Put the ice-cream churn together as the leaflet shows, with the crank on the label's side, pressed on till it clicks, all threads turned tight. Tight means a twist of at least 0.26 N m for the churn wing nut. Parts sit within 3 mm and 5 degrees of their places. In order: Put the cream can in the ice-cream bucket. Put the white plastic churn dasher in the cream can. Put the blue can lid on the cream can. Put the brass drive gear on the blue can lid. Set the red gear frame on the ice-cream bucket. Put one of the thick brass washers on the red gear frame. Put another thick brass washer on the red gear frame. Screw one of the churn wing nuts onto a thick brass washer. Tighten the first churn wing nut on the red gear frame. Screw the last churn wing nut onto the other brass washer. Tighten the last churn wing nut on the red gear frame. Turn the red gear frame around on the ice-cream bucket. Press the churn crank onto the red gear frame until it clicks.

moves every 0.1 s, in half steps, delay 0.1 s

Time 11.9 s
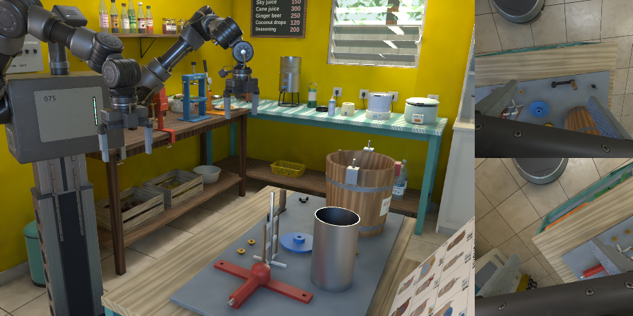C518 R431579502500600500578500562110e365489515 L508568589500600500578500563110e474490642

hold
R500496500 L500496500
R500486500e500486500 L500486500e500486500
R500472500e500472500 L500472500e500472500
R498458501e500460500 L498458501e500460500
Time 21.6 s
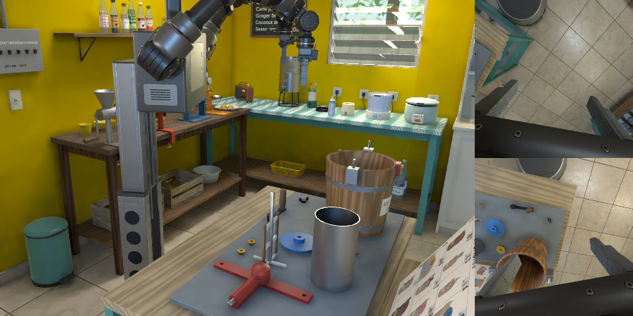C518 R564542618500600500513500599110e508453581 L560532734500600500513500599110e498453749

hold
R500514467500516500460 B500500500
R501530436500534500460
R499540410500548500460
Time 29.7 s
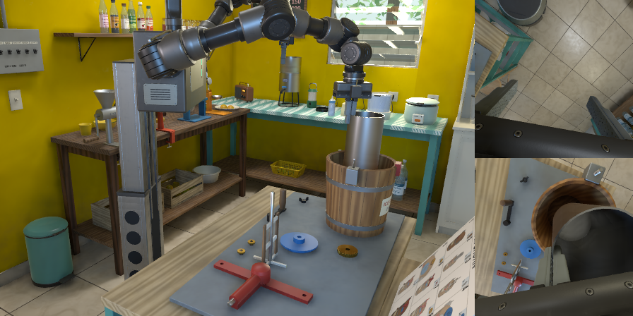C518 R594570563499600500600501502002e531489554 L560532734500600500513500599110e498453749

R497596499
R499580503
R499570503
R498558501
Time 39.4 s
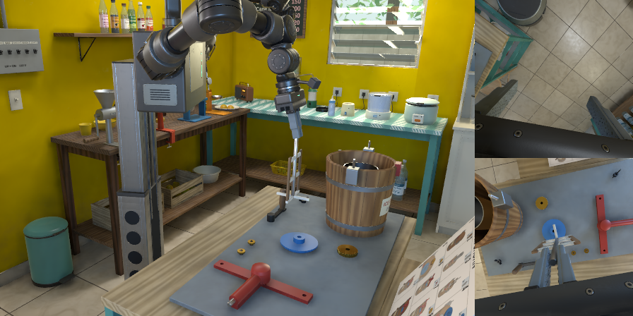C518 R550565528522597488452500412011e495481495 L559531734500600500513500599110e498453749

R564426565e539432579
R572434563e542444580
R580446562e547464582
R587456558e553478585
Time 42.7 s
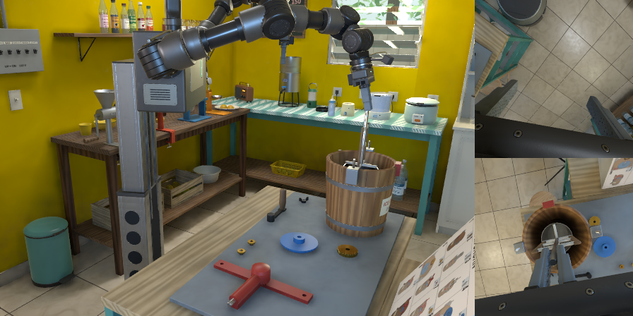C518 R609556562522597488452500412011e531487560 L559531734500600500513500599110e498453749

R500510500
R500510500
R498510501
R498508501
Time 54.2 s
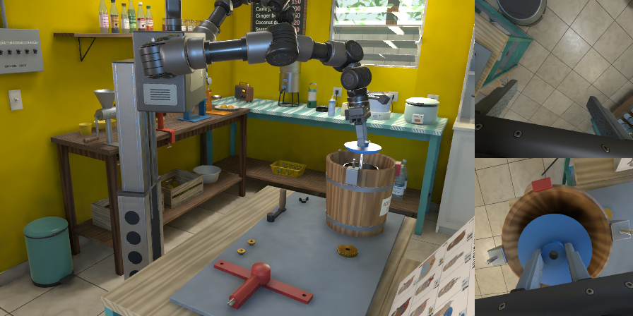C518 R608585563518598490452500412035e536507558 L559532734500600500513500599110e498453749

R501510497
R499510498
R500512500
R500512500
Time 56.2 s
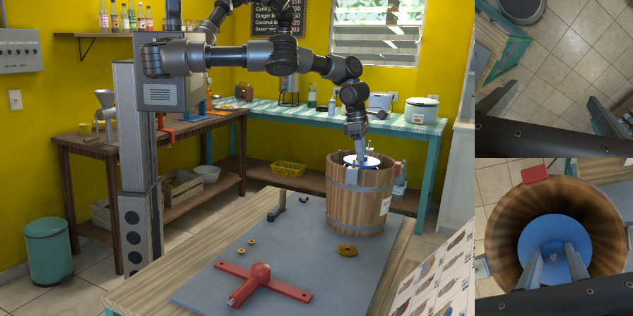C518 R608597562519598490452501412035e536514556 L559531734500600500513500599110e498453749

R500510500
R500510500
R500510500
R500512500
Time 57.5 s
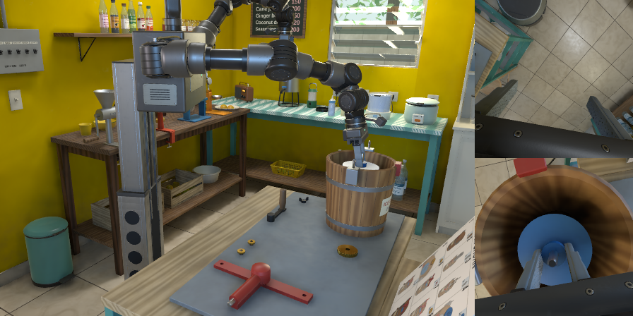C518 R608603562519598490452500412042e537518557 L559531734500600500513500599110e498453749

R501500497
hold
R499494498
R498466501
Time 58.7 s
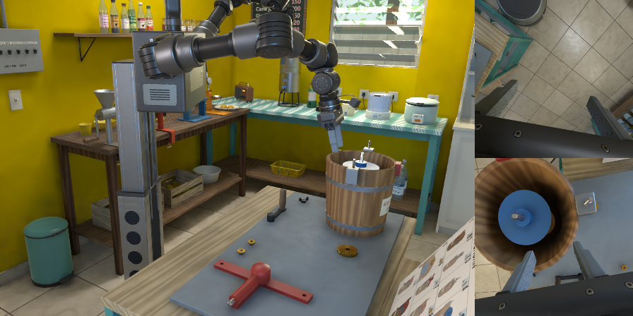C518 R580588556524597490457501410075e525500522 L559531734500600500513500599110e498453749

R398502457499494498500
R413504437499494498500
R431510420499494498500e437500417
R465534412499494498500
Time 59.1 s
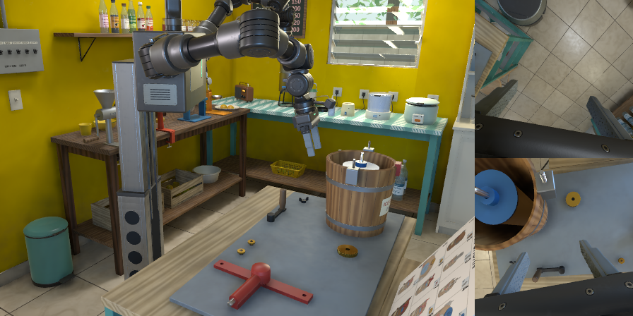C518 R564588547526596490460501408080e516499509 L559532734500600500513500599110e498453749

R501560418499494498500
R528580432498496496500
R542588447498496496500
R548592457498494496500
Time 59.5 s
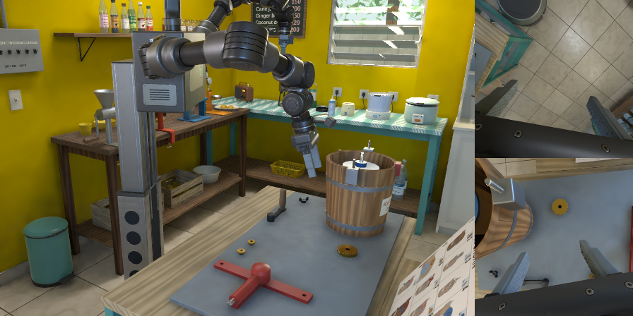C518 R565601531529595491464502407080e508507497 L559531734500600500513500599110e498453749

R551592463497494495500
R551592467497494495500e518558520
R551592467497494495500e524560527
R551590467497494495500e523558529
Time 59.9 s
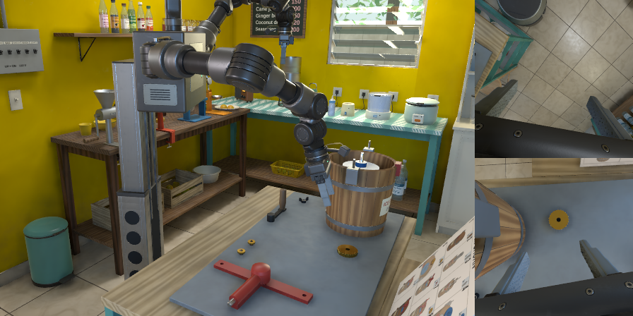C518 R575620523531594490468501405080e510519498 L559531734500600500513500599110e498453749

R548586471497494495500e522560532
R544578475e517560532
R537572480498496496500e513560532
R530560484498496496500e513550532
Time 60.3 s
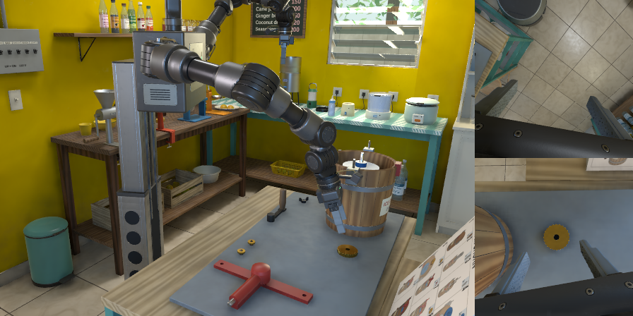C518 R585637516534594490471500404080e515532505 L560532734500600500513500599110e498453749

R524550489500496496500
R513540494
R504532500499500498500
R503516501
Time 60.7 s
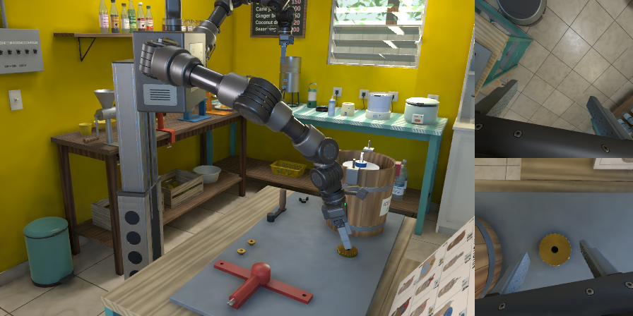C518 R588647514536593491473501404080e517541511 L559531734500600500513500599110e498453749

R501506502
hold
hold
hold
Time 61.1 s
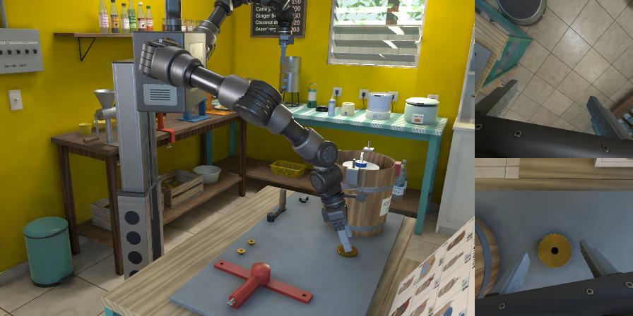C518 R589649514536593490473500404080e517543512 L559531734500600500513500599110e498453749

R500514500
R499528503500498500500
R497532504
R500522500
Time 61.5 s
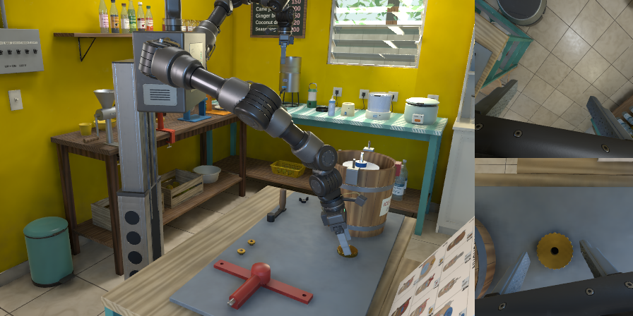C518 R588653515536593490474500403080e517546513 L559531734500600500513500599110e498453749

R500514500
R500508500
hold
hold
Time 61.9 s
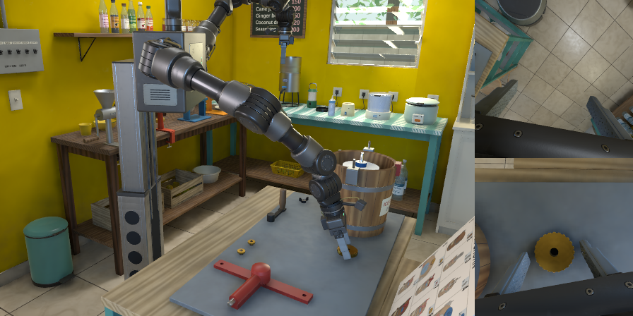C518 R588656514536593490474500403080e517549515 L559531734500600500513500599110e498453749

R500500500500500500460
R500500500500500500460
R500500500500500500460
R498500501500500500460
R498500501500500500460
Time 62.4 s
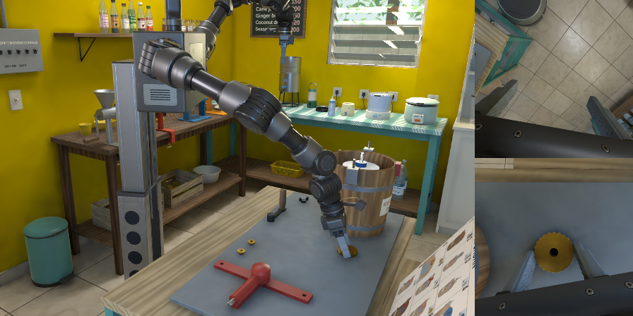C518 R589656514536593490474500403056e517549515 L559531734500600500513500599110e498453749

R500500500500500500490
R500496500500500500490
R497474504500500500490
R494446510
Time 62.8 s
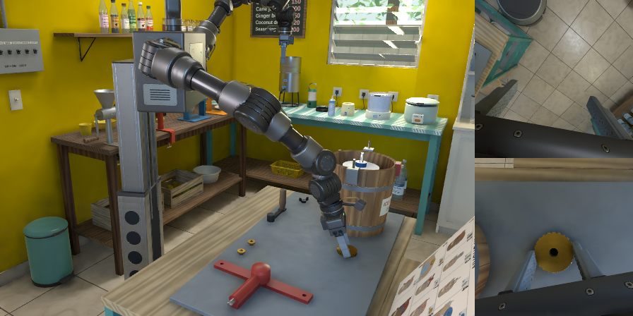C518 R588655515536593490474500403056e517549515 L559531734500600500513500599110e498453749

R484420523
R472410535
R467400547e489422463
R464400550e491424471
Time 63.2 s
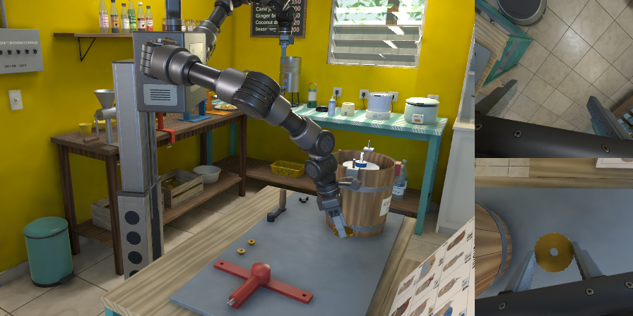C518 R584639520537593490474500404056e516537507 L559531734500600500513500599110e498453749

R464404550501498502500e493430481
R464404550
R464402550
R464404550
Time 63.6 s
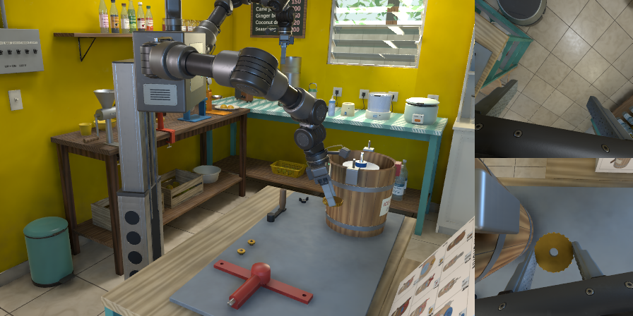C518 R577619530536593491475500403056e513522502 L560532734500600500513500599110e498453749

R466402554500498500500
R468404555
R483402557e513430527
R502406561e521430541
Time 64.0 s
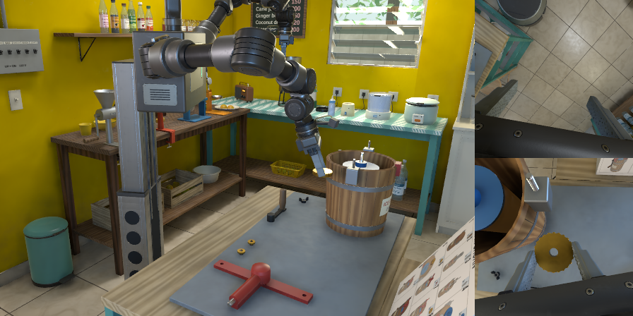C518 R570596542537593491476500403056e513506503 L559531734500600500513500599110e498453749

R532418562e530442554
R562436561
R586462552
R599482542500498500500
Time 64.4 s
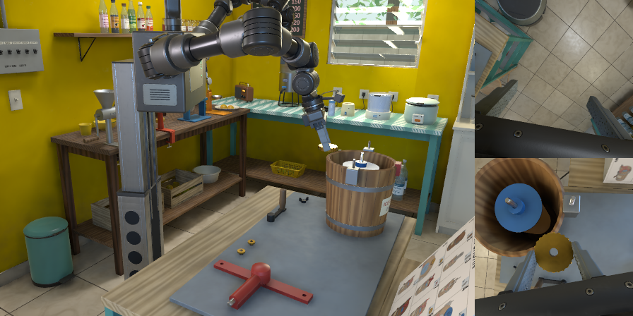C518 R579583553536593491476500403056e519498512 L559531734500600500513500599110e498453749

R601494532
R595496528
R583498525
R569500520
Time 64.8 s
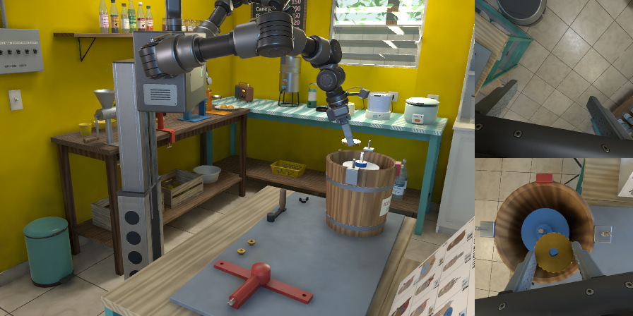C518 R601582561535593492476500403056e529500532 L560531734500600500513500599110e498453749

R546510514
R526522508499498498500
R510526502
R504522498
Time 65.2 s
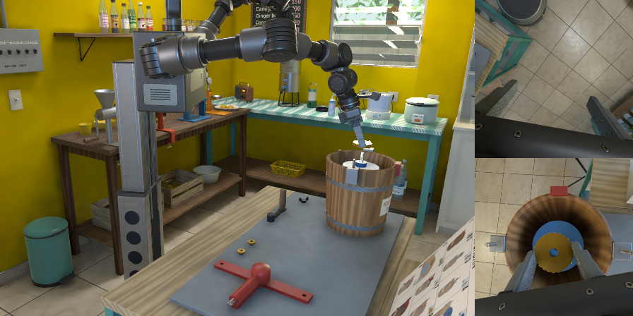C518 R608585563536593491477500403056e532504538 L560532734500600500513500599110e498453749

R499512498
hold
R498498501
hold
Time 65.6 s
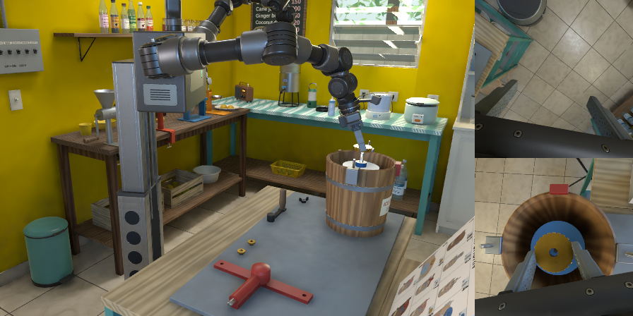C518 R608588563536593492477500403056e532506539 L559531734500600500513500599110e498453749

hold
R499500498
R498506496
R500510496
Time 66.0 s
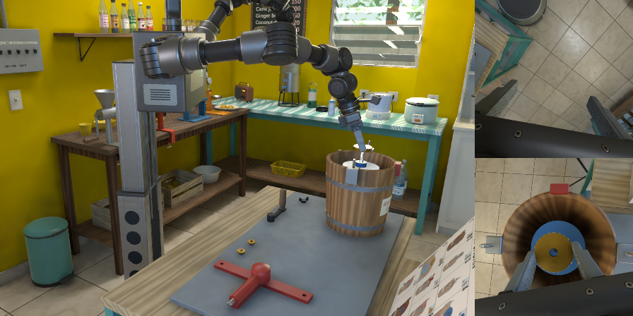C518 R608588563536593492477500403056e532506539 L559532734500600500513500599110e498453749

R499510498
R500510500
R498510501
R498510501
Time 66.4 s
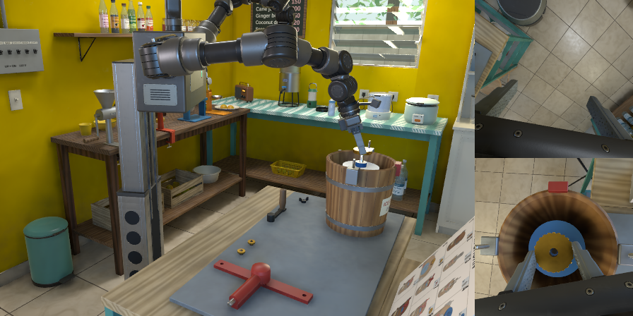C518 R608591562536593492477500403056e533508538 L559532734500600500513500599110e498453749

R500510500
R500510500
R499510498
R497510499
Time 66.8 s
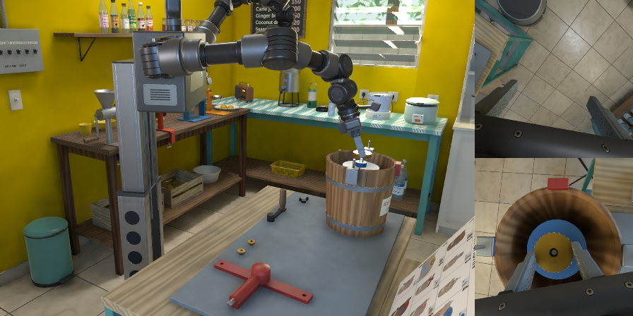C518 R608593562536593492477500403056e533509539 L559531734500600500513500599110e498453749

R498510501
R498510501
R498510501
R500510500
